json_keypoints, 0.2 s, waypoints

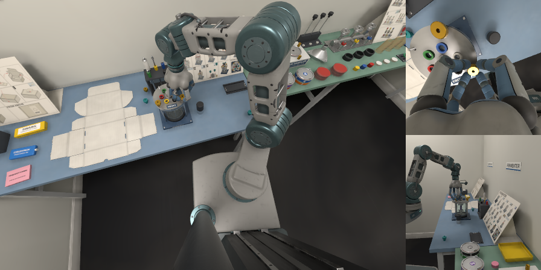R 446 227 199, 0 0 -100, -85 -53 0, 23, tips 0 -21 158, 22 0 157, 0 21 158, -22 0 158. Base. Camera -1 160 758, 40 -2 -92, -6 -100 0
{"arm": {"points": [446.7, 227.4, 318.8, 464.8, 238.3, 198.7, 428.1, 215.6, 198.8], "thumb": [0.0, -21.1, 158.0], "index": [22.3, 0.0, 157.2], "middle": [0.0, 21.1, 158.3], "ring": [-21.7, 0.0, 158.0]}, "base": [0.0, 0.0, 0.000]}

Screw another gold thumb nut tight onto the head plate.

{"arm": {"points": [446.7, 227.0, 318.5, 458.4, 233.9, 198.4, 434.6, 219.2, 198.5], "thumb": [0.0, -15.6, 156.2], "index": [17.1, 0.0, 155.5], "middle": [0.0, 13.7, 155.4], "ring": [-14.8, 0.0, 155.1]}, "base": [0.2, 0.0, 0.000]}
